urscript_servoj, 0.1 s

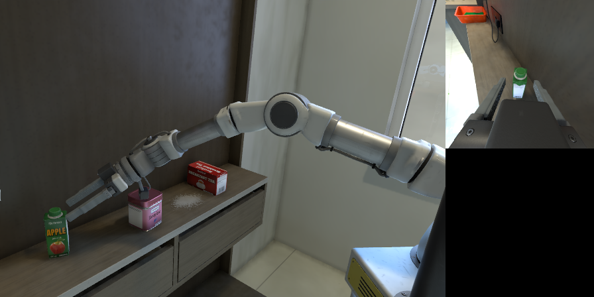R joints -54 71 10 50 -115 -37 81, 315 757 120, -23 81 -53, 96 27 0, 62. Torso joints 234. Camera -419 518 543, 93 -14 -33, -13 -99 7
servoj([-0.9389, 1.2436, 0.1721, 0.8714, -2.0065, -0.6444, 1.4137])
rq_move(58)
set_torso([0.234])

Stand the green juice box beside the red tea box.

servoj([-0.9840, 1.3313, 0.1410, 0.7313, -2.0223, -0.6554, 1.4751])
rq_move(71)
